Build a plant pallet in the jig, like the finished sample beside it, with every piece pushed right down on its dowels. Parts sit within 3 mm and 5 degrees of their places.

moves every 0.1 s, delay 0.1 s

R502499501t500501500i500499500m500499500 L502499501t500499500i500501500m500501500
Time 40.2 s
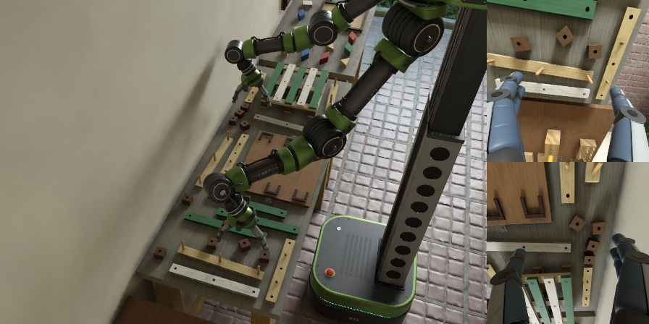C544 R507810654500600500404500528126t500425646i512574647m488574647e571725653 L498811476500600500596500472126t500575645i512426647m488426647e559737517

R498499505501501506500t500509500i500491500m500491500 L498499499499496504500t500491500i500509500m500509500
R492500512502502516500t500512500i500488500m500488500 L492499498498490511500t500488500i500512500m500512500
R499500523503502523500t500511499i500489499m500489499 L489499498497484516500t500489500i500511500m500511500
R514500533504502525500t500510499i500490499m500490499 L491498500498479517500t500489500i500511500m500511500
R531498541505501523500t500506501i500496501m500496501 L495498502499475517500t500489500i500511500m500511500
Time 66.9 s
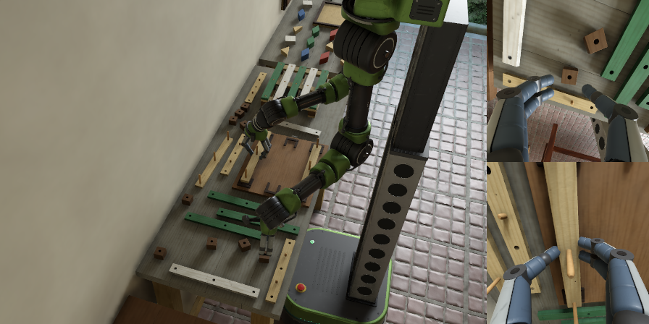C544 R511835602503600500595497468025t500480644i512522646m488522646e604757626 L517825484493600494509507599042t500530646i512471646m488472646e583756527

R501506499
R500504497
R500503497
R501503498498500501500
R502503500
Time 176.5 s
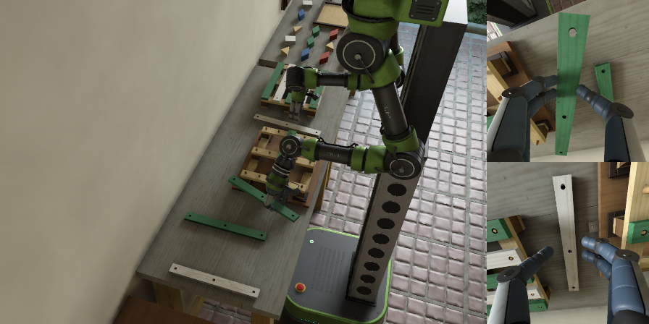C544 R555824651500600500461500408042t500470645i512529646m488529646e631753623 L528819525501600501429501429026t500521643i512478645m488478646e616745502

L538491563502544499500
L540497563502543498500
L544502564502543498500
L548506565501543498500
L549512560501541498500
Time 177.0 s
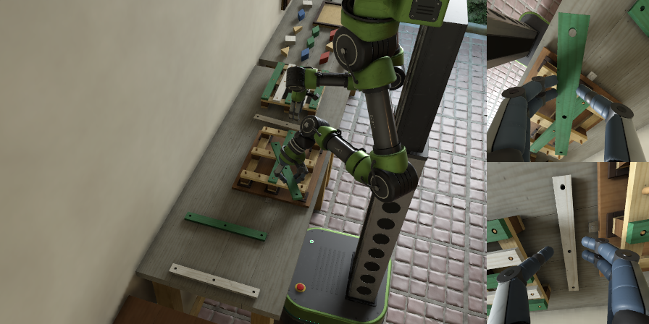C544 R554824651500600500461500408042t500470645i512529646m488529646e631753623 L542814550502600501401502484026t500521643i512478646m488478646e598743477

L545518552501537498500
L533518534501527498500
L519514519m500526489
L508508507
hold
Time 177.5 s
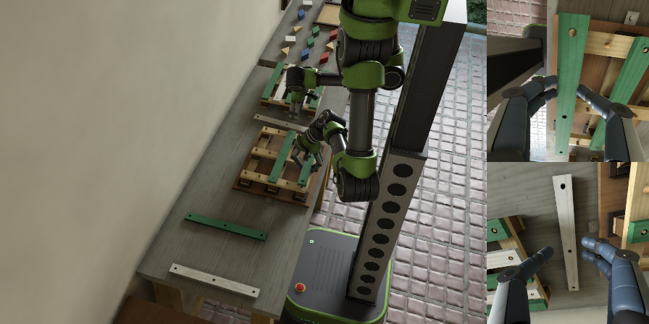C544 R554824651500600500461500408042t500470645i512529646m488529646e631753623 L557820568504600500405504530026t500521643i512478645m488478646e577747479

hold
hold
hold
L500502501501500500500
L500504501502501500500
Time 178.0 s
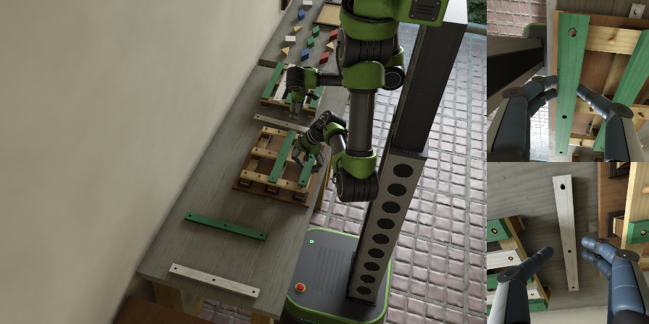C544 R554824651500600500461500408042t500470645i512529646m488529646e631753623 L558821569504600500405504531026t500521643i512478645m488478646e577747479

L500506501502501499500
L500507500502501499500
L500507500
L500507500
L500507501
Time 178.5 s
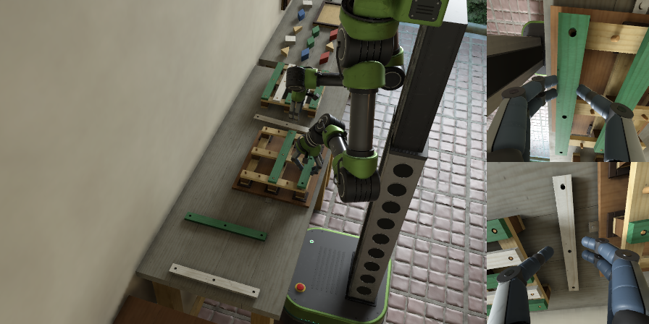C544 R554824651500600500461500408042t500470645i512529646m488529646e631753623 L557823569505600502405504532026t500521643i512478645m488478646e578747478

L500507501
L501508500
L501508500
L501506500
hold
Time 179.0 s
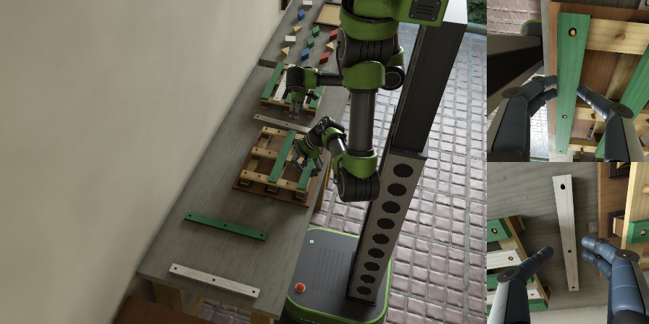C544 R554824651500600500461500408042t500470645i512529646m488529646e631753623 L557826569505600503405504532025t500520643i512478645m488478646e578747479

Lt500473488
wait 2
R499512500500499501500 L500502499t500486495i500514496m500514496
R499525501 L500500499t500500499i500501500m500501500
R499538500 Lt500501500i500499500m500499500
R499541501 L501499499t500502500i500498500m500497500
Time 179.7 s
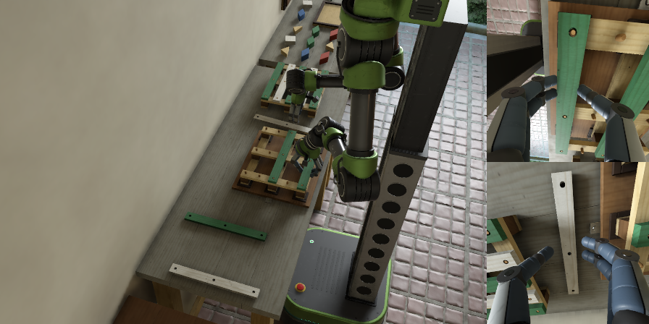C544 R554829651500600500462500408042t500470645i512529646m488529646e631753623 L557826569505600503405504532028t500523643i512477646m488477646e578747479

R499536500 Li500498500m500498500
R499528500t500503500i500497500m500496500
R500518500t500511500i500489500m500488500
Rt500511500i500489500
R501503500t500503500i500498500m500498500
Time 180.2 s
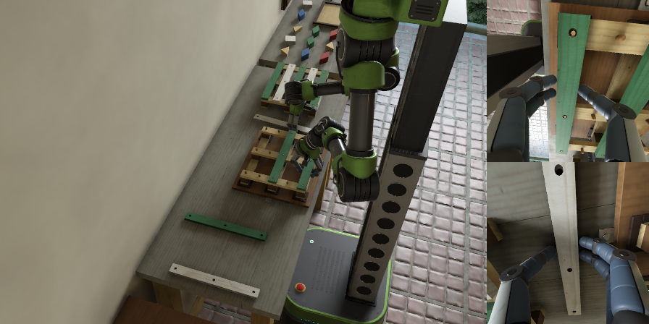C544 R554841651500600500462500408031t500475645i512523646m488523646e627754624 L558826569505600503405504532032t500524644i512475646m488475646e578747479

Rt500515494i500490496m500489496 Lt500499500
Rt500527487i500481492m500480491 L500500501
Rt500532483i500476490m500475489
Rt500529485
Rt500529486i500475491m500474490
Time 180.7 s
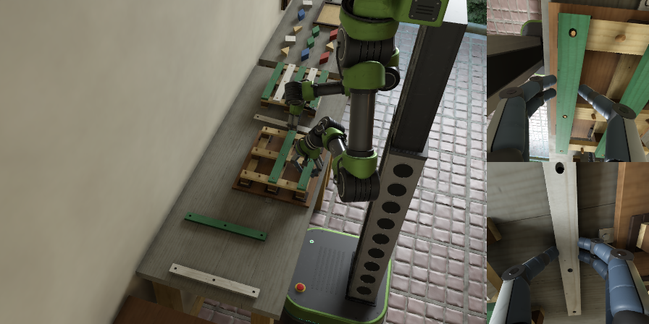C544 R554841651499600500462500408025t500479643i512522645m488522645e627754624 L558826569505600503405504532032t500524644i512475646m488475646e578747479

Ri500475490
hold
L501500501
hold
Lt500499499
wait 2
R502487500500494499500 L492487501499494501500t500501500i500498500m500498500
R502470499500487500500 L481475500499487501500
R501451495500476500500 L460473499499475501500
R501441489500468500500 L442481495499466501500t500502501m500498500
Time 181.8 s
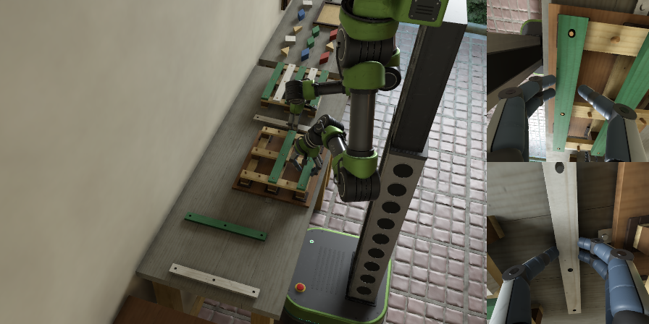C544 R554838651500600500466499406025t500479643i512522645m488522646e629754624 L555823569505600502404504528034t500524643i512474646m488474646e579747480

R500439480500462500500 L429491488499459501500t500504501i500499500
R500442470499460500500 L423496479499456502500t500504501i500498500
R499451458499459501500 L422498469498456502500t500504501m500499500
R498461448499459500500 L423499460498457502500t500502501
R498474440499459500500 L428500451498459501500
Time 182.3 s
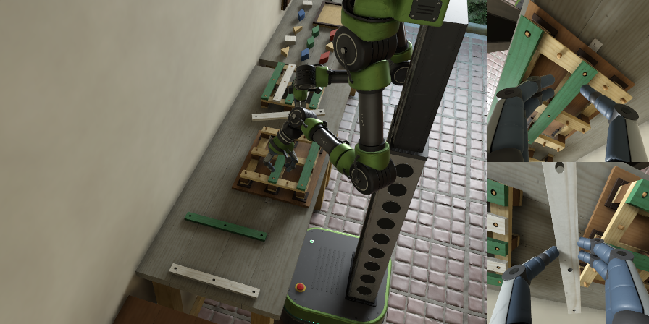C544 R554815643500600499515499401025t500479643i512522645m488522646e642749628 L529818564502600504403503475040t500528644i512472646m488472646e592751495

R498485436498459500500 L433500443498460501500t500501501i500500501
R498495433498459500500 L440500436498462501500
R498503432498458499500 L446500431497463501500
R498511432498458499500 L454500426497464501500
R498519436498459499500 L460500422497465501500
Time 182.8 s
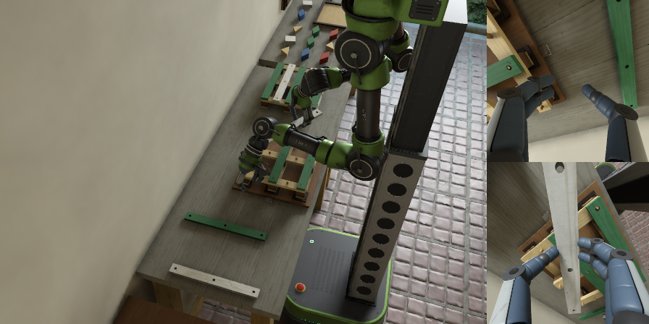C544 R553809618501600499567498425025t500479643i512522645m488522646e640748645 L503818542501600503431502428042t500530646i512471647m488472646e590755513

R499528448498463499500 L467500419498469500500
R499533463499469500500 L471500418498473500500
R500528479499479500500 L474500417498482500500
R501519490t500528487m500473489 L476500416
L481500415
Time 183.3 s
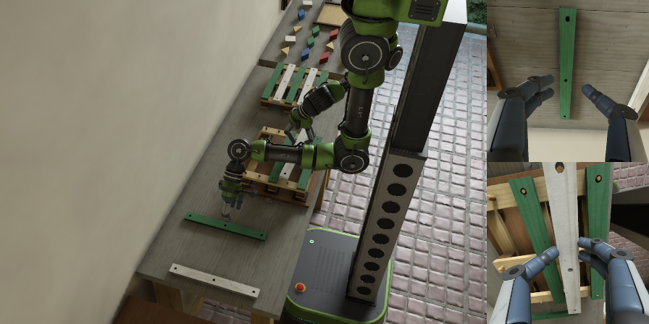C544 R552818598503600499594497466025t500479643i512522645m488522646e631750650 L488818510500600501466501406042t500530646i512471647m488472646e580757521

R501503499499499500500 L486501414
R501501500 L493504413
L499507415
L504513423
L507517436
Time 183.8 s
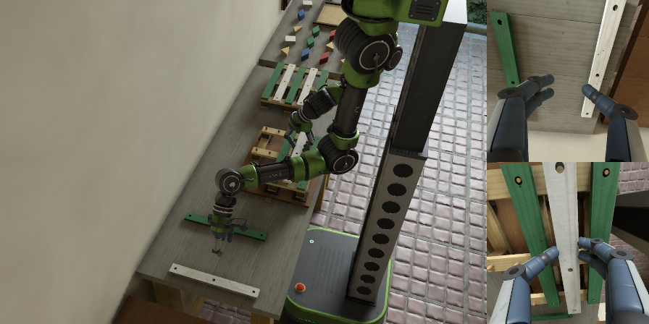C544 R552821597503600498595496469025t500479643i512522645m488522646e631750649 L483819475500600501468501405042t500530646i512471647m488472646e570757519

L507515459
L504509479
hold
hold
hold
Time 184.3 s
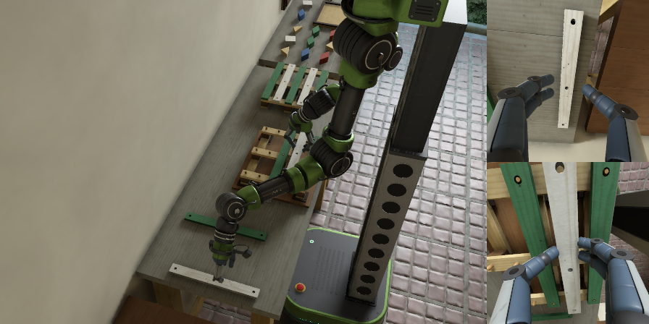C544 R552821597503600498595496469025t500479643i512522645m488522646e631750650 L485824458500600500468500405042t500530646i512471647m488472646e565756516

hold
R501501500499500500500
R501503499
R502505499498501500500
R502506499
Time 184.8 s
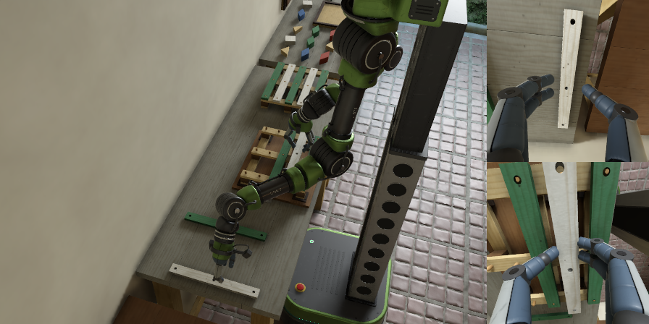C544 R552821597503600497595496469025t500479643i512522645m488522646e631750649 L485824458500600500468500405042t500530646i512471647m488472646e565756516

R502507500
R501507500
R501507500
R501507500
R501507500
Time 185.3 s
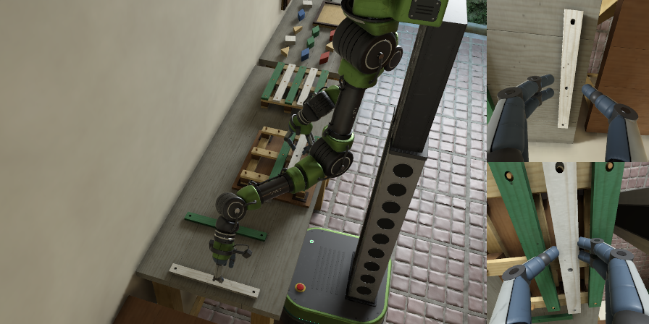C544 R552824597503600496595496468025t500479643i512522645m488522646e631750649 L485824459500600500468500405042t500530646i512471647m488472646e565756516

R501507500
R501506500
hold
hold
hold
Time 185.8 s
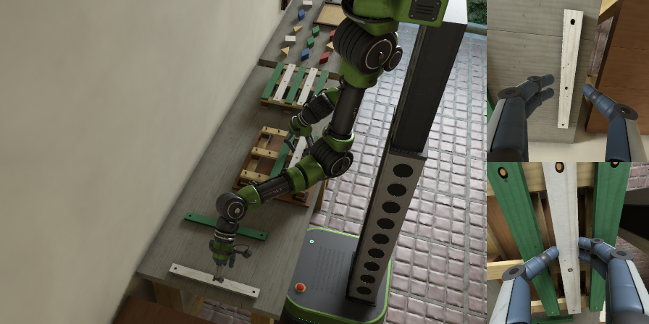C544 R552826597503600496595496469025t500479643i512522645m488522646e631751649 L485824459500600500468500405042t500530646i512471647m488472646e565756516

R501501500t500519493i500483494m500481493 L502512500
R501499500t500504499i500496499m500495499 L503525499
Rt500499500i500501500m500501500 L503536499
R500499501t500498500i500502500m500502500 L502539499
R500499501i500502500m500502500 L501535500
L501528500t500495500i500505500m500504500
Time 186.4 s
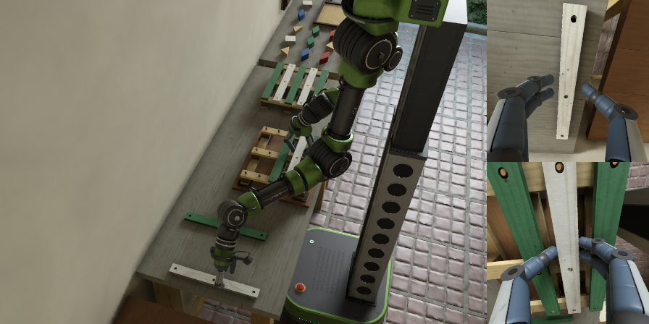C544 R552826597503600496595496469030t500477644i512524646m488524646e631751649 L485834458500600500468500405042t500530646i512471647m488472646e564756515

R501499500 L502517500t500488500i500512500m500511500
L501508500t500492498i500507498m500506499
L501503501t500497500i500503500m500502500
Lt500490497i500508498m500506498
Lt500478491i500517495m500516495
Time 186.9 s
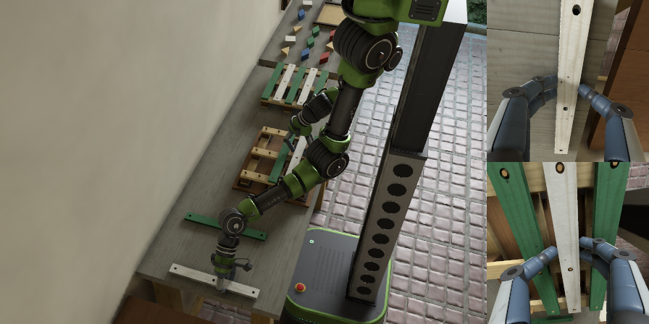C544 R552826597503600496595496469031t500476644i512525646m488525646e631751649 L485841458500600500468500405030t500524645i512477646m488477646e562756514

Lt500467483i500526490m500525490
Lt500468483i500527489m500526489
Lt500469484
R499493506500503500500t500498500i500502500m500502500 L502492501t500470485
R495481516500508501500 L502475502
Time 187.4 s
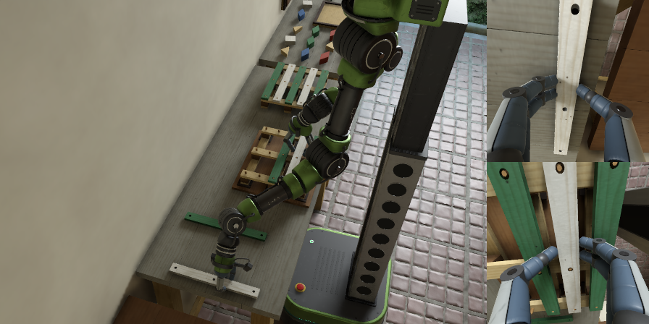C544 R552826597503600496595496469031t500476644i512525646m488525646e631751649 L485841458500600500468500405025t500520644i512478646m488478646e562756514

R488475534501517501500 L503455508
R481478555501527501500m500502500 L506438518
R476487572502535501500t500498501i500501500 L512437535
R473494582502539501500t500497501i500502500m500502500 L516445552
R471497585502541501500t500497501i500502501 L520461565501501500500
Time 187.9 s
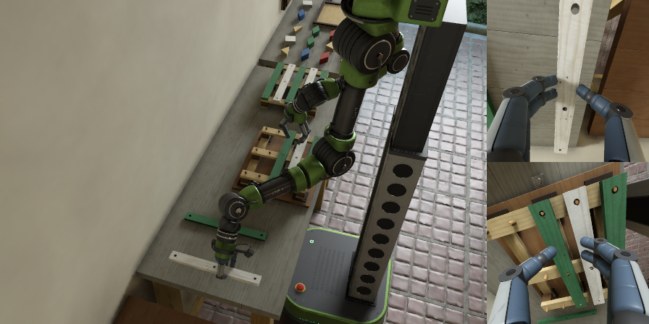C544 R547819611502600496584496446036t500474644i512527646m488527646e637750643 L486825463500600499468499405025t500520644i512478646m488478646e569757518

R470499586502541500500t500497501 L522476573501502500500
R469499586503541500500 L523488578501509500500
R469500586503541499500 L523495580501519500500
R471500582503539499500 L523499580501528500500
R474500576503536499500 L524500580502533499500
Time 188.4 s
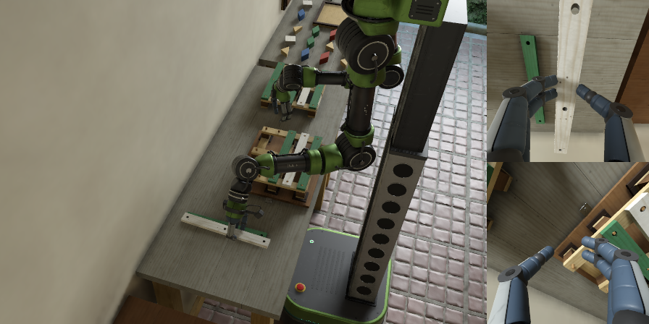C544 R534818645500600497542498409041t500470645i512529647m488529646e628754626 L494814491500600499461499408025t500520644i512478646m488478646e586756523

R481499559503528500500 L525501580502535499500
R488499536502517500500 L525500581502536499500
L525501581502536500500
R499499504 L524500580502536500500
L524501580502536499500
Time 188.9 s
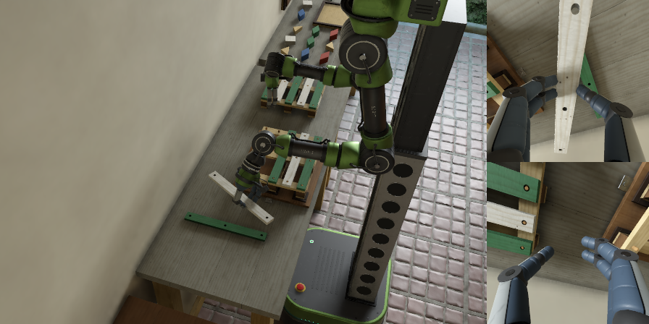C544 R526818667500600499508499400042t500470646i512529647m488529646e611757625 L503814524501600500423500436025t500520644i512478646m488478646e600753515

L524500580502536499500
L524501580502537499500
L524501581502537499500
L524502581501536498500
L524504581501536498500
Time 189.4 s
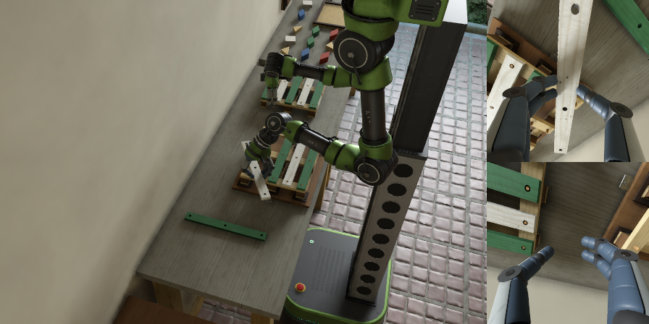C544 R526818667500600500507500400042t500470646i512529647m488529646e610757625 L512814555502600500402502481025t500520644i512478646m488478646e595753504

L523509575501534498500
L520516565501531499500
L515518548501524499500t500471486i500528489m500527489
L509515528501515499500
L505509513
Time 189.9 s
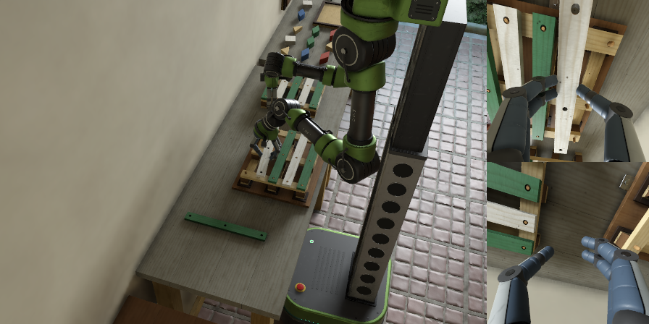C544 R526818667500600500507500400042t500470646i512529647m488529646e610757625 L520818584503600499403504525025t500520644i512478646m488478646e583756508

hold
L501501500
hold
L500500499501500500500
hold
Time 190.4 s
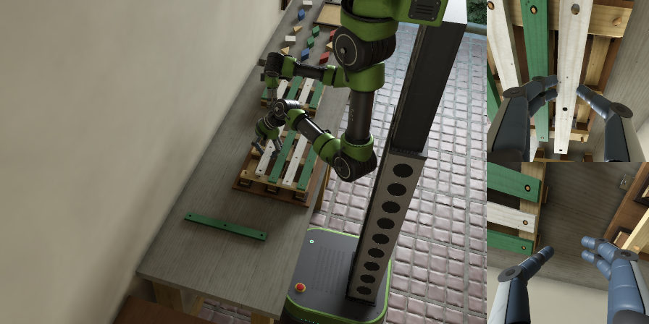C544 R526818667500600500507500400042t500470646i512529647m488529646e611757625 L521821587504600499405504531025t500520644i512478646m488478646e582756510

hold
hold
L501501500
L500504500
L499506501
L499507501
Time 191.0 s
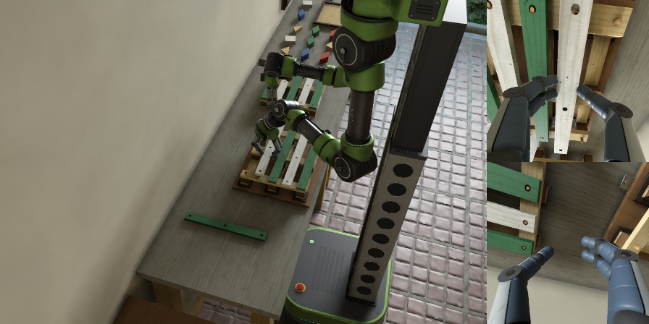C544 R526818667500600500507500400042t500470646i512529647m488529646e611757625 L521821587504600500405504531025t500520644i512478646m488478646e582756509

L500507500
L501507500
L501506499
L501507499
L501507500
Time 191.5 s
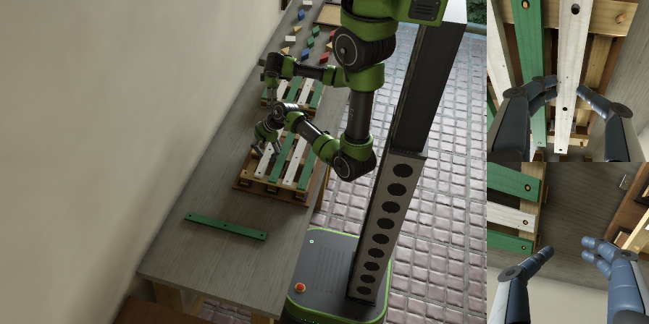C544 R526818667500600500507500400042t500470646i512529647m488529646e611757625 L520824587504600500405504531025t500520644i512478646m488478646e582756510

L501507500
L500505500
hold
Lt500471487i500528488m500528488
hold
